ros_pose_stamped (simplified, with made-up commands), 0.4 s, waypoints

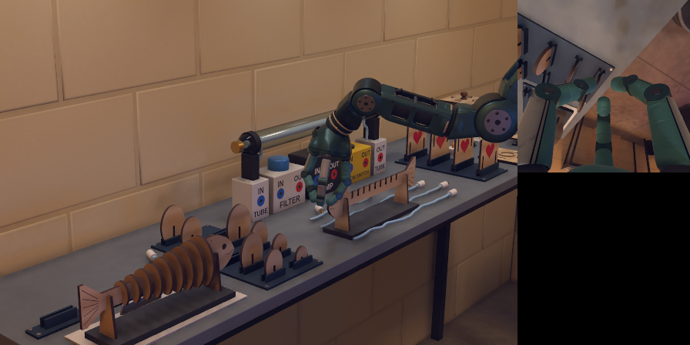R 554 -257 133, 21 11 -97, -46 89 0, 22, tips 0 -19 152, 17 10 152, -16 9 153. Base. Camera 1314 1307 711, -35 -89 -29, -93 37 0
pose: {position: {x: 0.5541, y: -0.2568, z: 0.1329}, orientation: {x: -0.233, y: 0.965, z: 0.027, w: 0.116}}
gripper: {position: 0.0216}
thumb: {thumb_x: 0.0000, thumb_y: -0.0193, thumb_z: 0.1523}
index: {index_x: 0.0166, index_y: 0.0096, index_z: 0.1524}
middle: {middle_x: -0.0164, middle_y: 0.0094, middle_z: 0.1525}
base: {forward: 0.0000, left: 0.0000, turn_left: 0.000}

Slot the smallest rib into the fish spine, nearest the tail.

pose: {position: {x: 0.6145, y: -0.2111, z: 0.1049}, orientation: {x: -0.232, y: 0.958, z: 0.038, w: 0.165}}
gripper: {position: 0.0218}
thumb: {thumb_x: 0.0000, thumb_y: -0.0189, thumb_z: 0.1523}
index: {index_x: 0.0170, index_y: 0.0096, index_z: 0.1523}
middle: {middle_x: -0.0167, middle_y: 0.0095, middle_z: 0.1527}
